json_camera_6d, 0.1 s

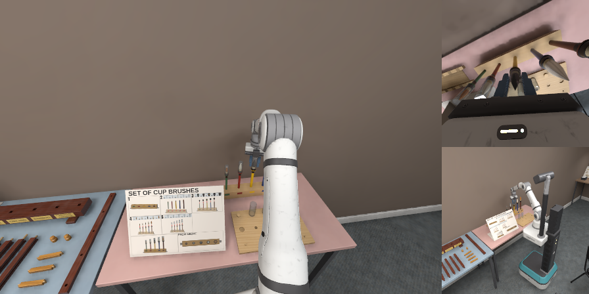R 181 93 916, 0 84 54, 98 10 -15, 28. Base. Camera 819, 0 -83 -56
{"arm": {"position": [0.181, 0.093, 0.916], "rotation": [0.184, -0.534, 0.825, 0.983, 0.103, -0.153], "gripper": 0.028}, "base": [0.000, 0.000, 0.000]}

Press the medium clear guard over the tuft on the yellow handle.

{"arm": {"position": [0.181, 0.097, 0.919], "rotation": [0.184, -0.534, 0.825, 0.983, 0.103, -0.153], "gripper": 0.000}, "base": [0.000, 0.000, 0.000]}
